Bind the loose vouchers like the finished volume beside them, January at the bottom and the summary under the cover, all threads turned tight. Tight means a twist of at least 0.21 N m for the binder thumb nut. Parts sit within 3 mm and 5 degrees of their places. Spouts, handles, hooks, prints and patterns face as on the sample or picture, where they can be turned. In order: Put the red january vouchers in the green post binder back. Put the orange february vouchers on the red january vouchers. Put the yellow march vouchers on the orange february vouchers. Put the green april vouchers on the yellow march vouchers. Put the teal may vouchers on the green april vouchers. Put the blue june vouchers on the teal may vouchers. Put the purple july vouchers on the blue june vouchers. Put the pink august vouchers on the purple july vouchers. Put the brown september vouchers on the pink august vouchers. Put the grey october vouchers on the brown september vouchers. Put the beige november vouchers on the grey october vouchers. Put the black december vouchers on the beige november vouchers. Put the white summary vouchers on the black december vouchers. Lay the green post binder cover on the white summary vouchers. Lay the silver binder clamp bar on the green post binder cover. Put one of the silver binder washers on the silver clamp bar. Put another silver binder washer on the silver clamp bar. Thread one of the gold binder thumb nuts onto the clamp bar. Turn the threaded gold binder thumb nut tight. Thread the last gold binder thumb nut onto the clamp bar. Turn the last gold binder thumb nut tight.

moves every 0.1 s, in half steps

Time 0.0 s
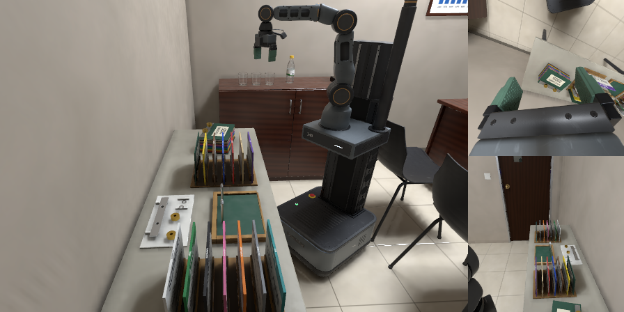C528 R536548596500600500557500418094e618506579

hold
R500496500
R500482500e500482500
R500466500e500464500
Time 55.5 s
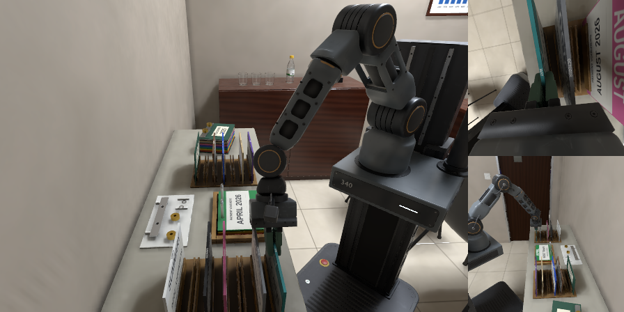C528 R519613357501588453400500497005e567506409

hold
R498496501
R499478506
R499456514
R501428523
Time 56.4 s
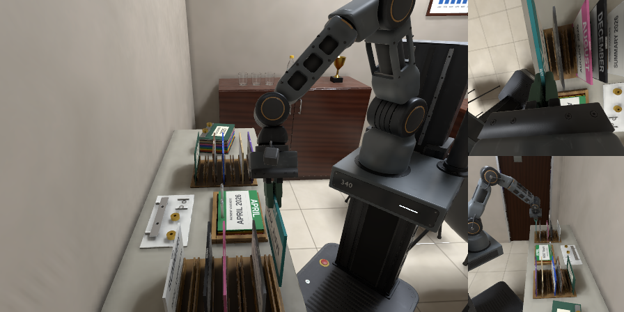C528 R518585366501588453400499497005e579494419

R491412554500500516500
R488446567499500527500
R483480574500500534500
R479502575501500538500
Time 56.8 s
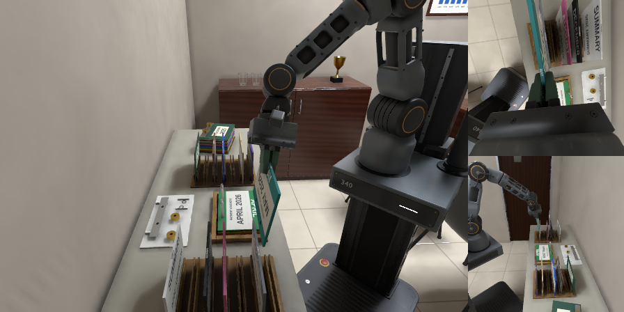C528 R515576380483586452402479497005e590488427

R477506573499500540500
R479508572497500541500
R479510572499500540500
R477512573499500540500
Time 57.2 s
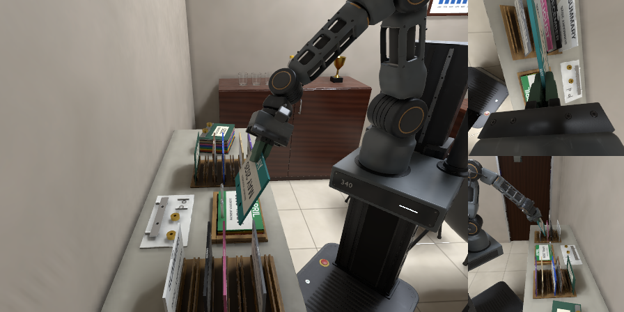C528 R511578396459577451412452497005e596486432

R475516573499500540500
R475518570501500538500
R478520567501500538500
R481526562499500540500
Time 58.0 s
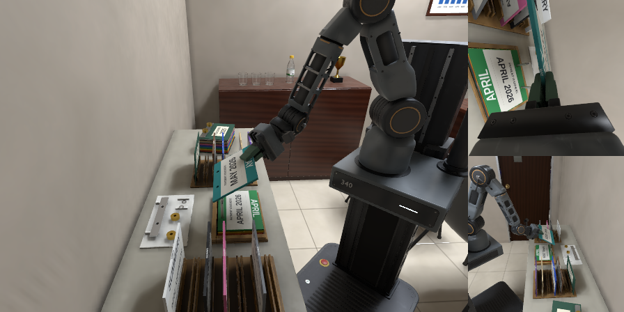C528 R506592420424543451452412499005e580491440

R516566523499500540500
R517568520499500540500
R514564517499500537500
R511550514499500530500
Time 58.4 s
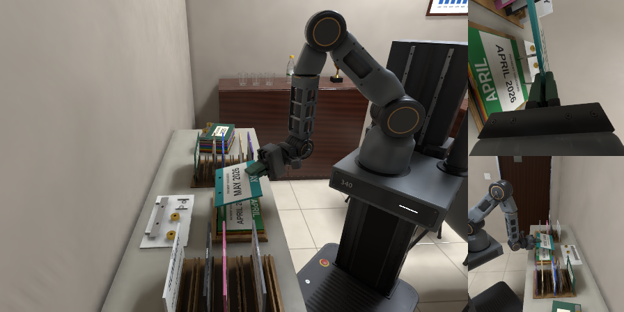C528 R509605424416521451477403499005e558508446

R509534508499500521500
R505516503500500513500
R501506502
hold
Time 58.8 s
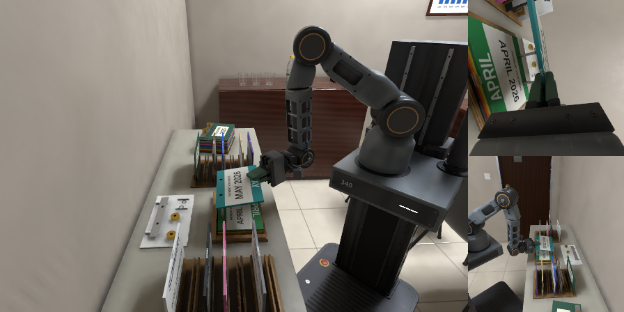C528 R510609425414514451484401499005e551517449

hold
R502506499
R502512499
R500516500
R500518500
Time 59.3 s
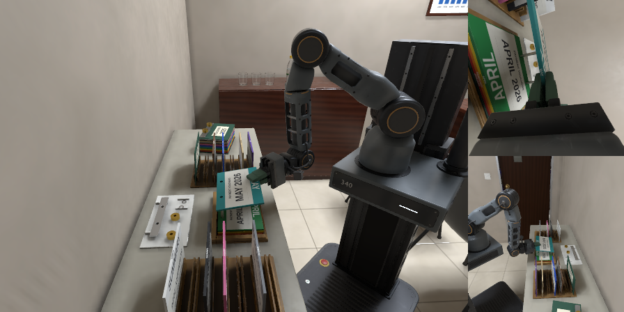C528 R510611424414514451484401499005e550519449

R500528500
R500540500499500498500
R500554500499500496500
R500558500
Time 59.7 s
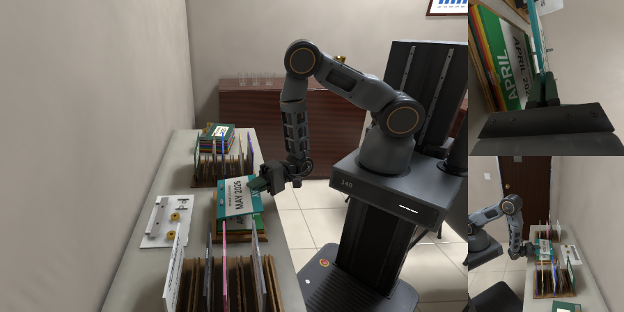C528 R510619424414515450483401499005e545527450

R500548500
R500532500
R500516500
hold
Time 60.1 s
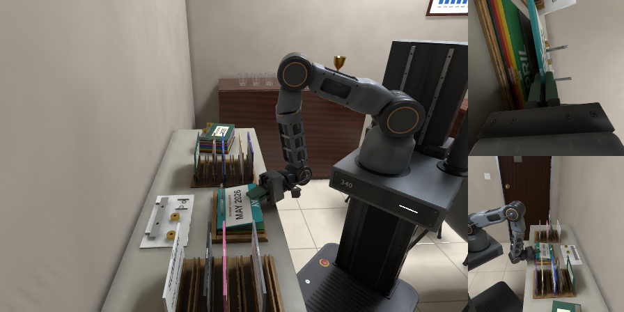C528 R510627424414516451482402499005e542535451

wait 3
R500500500500500500510
R500500500500500500509
hold
hold
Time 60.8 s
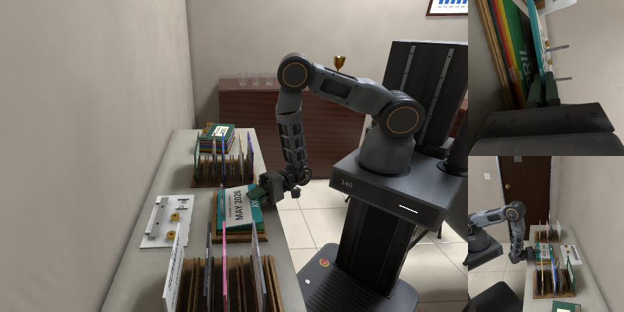C528 R510627424415516451482402499010e542535451

hold
hold
R504500502
R518500509
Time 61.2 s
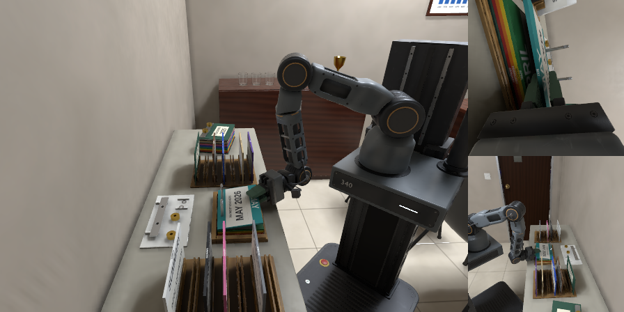C528 R511627425415516450482402499014e542535451

R532500517
R545498523
R549494525500500497508
R530466527500500487500
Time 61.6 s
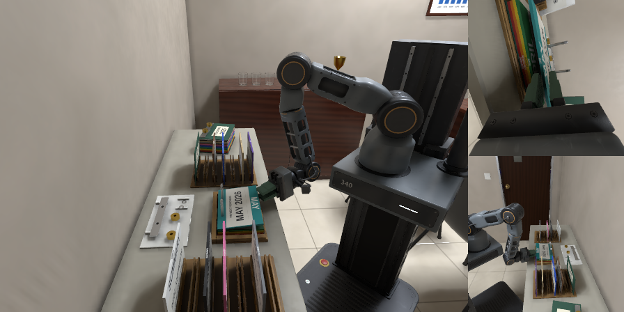C528 R520626429415517451480402499014e544535458

R504438530499500477500
R479424541499500470500
R464428553498500466500
R456430563497500461500
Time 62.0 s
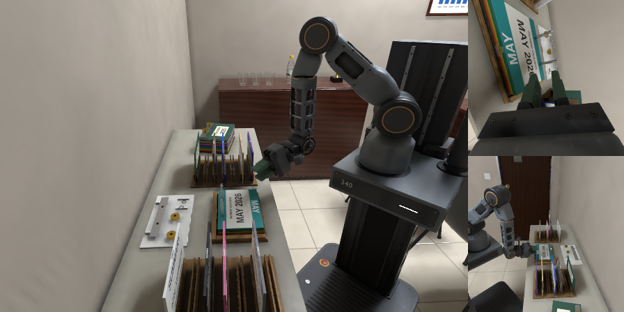C528 R515611439421535450459409501022e559512460

R455432565498500460500
R458438566501500460500
R460444564501500460500
R461454563499502462500
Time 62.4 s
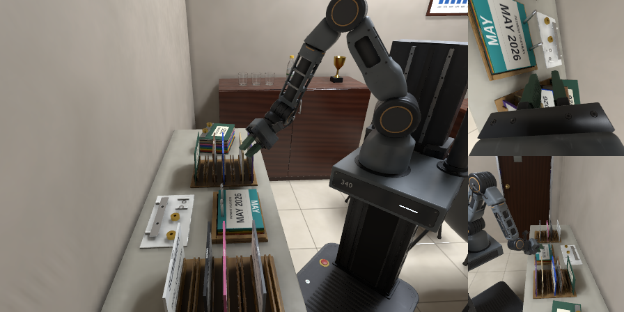C528 R506598453434556450435424501022e575497457

R464464561499502462500
R467474558501500460500
R471482555501498460500
R472490554501498460500
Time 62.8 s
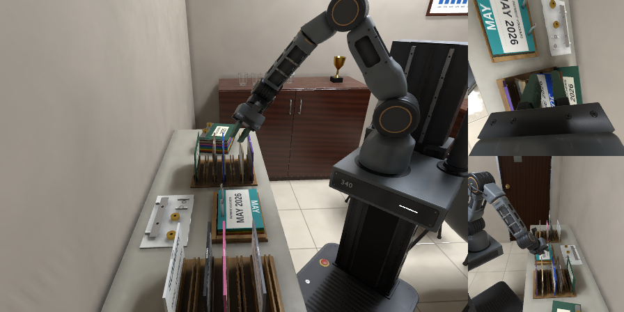C528 R499593465452572450417444500022e576497458

R476496553502500462500
R478502552504500461500
R480508551504498461500
R480510551504498461500
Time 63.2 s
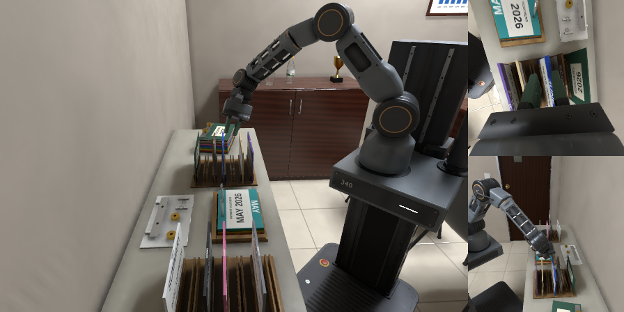C528 R495593476475583451405470498022e569503463

R480510551502498462500
R476516556504498463500
R473524559503498466500
R477528550502500475500
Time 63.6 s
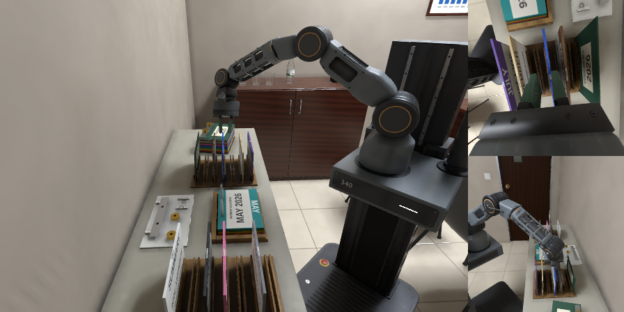C528 R490597487498588452400495496022e559518470

R484522537501500486500
R491512520501500494500
hold
hold
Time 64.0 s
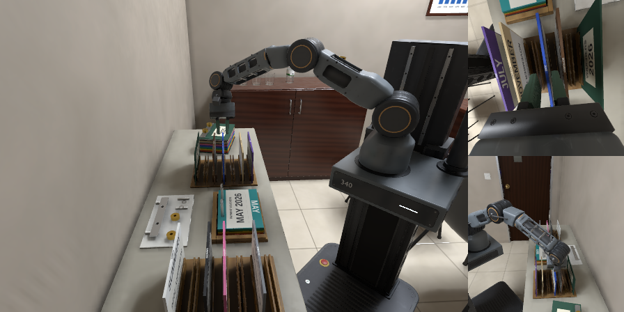C528 R488600491502588453400500497022e555526473

hold
hold
hold
R499498498
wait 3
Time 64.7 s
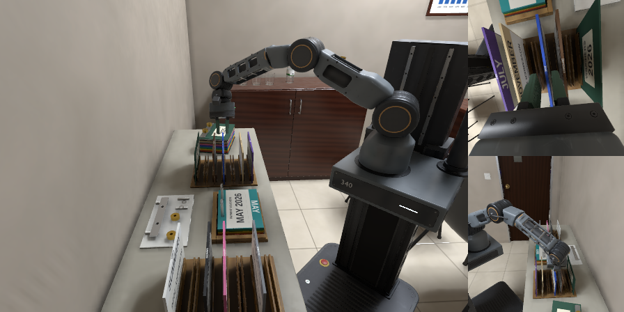C528 R488599491501588453400500497022e555526473

R500518500
R500536500
R499548498
R497548500
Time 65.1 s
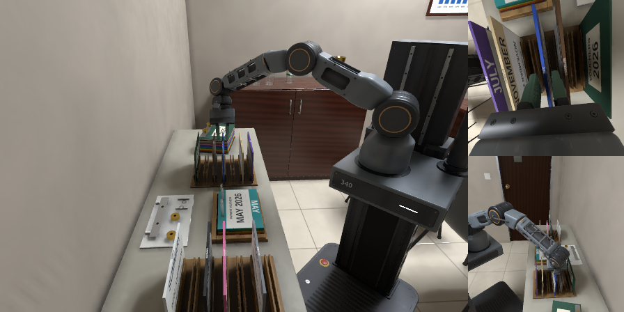C528 R488607491501588453400500496022e553529473

R500542500
R500534500
R500518500
R500506500
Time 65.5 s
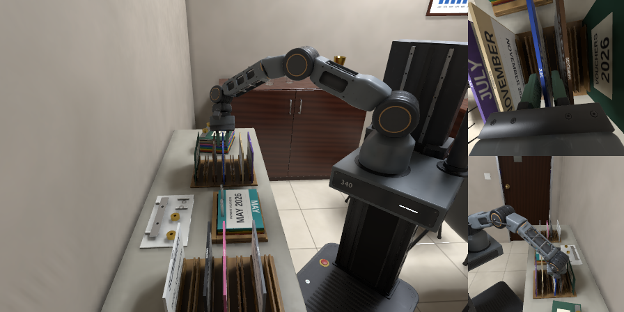C528 R488613491501588453400500497022e552532474

hold
R501500502500500500478
hold
R500500500
hold
